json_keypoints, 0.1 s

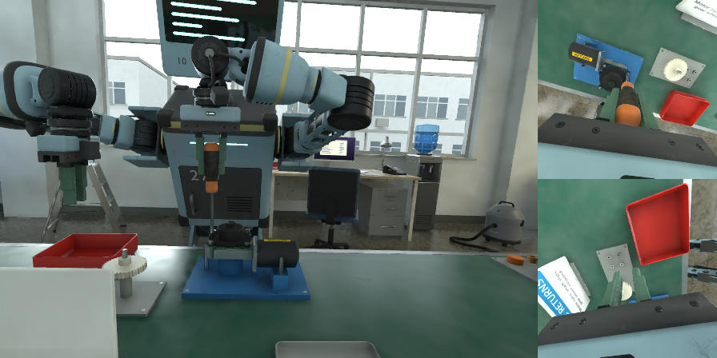R 442 -250 188, 1 0 -100, -100 2 -1, 19. L 442 21 254, 0 1 -100, 9 -100 -1, 29. Base. Camera 995 107 318, -99 6 -15, 5 100 4
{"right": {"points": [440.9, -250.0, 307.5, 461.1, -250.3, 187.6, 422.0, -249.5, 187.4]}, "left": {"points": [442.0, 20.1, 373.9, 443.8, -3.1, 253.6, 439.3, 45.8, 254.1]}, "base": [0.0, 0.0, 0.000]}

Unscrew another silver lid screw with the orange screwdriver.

{"right": {"points": [440.8, -250.0, 307.5, 461.1, -250.4, 187.6, 421.9, -249.5, 187.4]}, "left": {"points": [442.3, 19.1, 373.6, 442.9, 10.2, 253.5, 441.0, 30.5, 253.7]}, "base": [-0.1, 0.2, 0.000]}
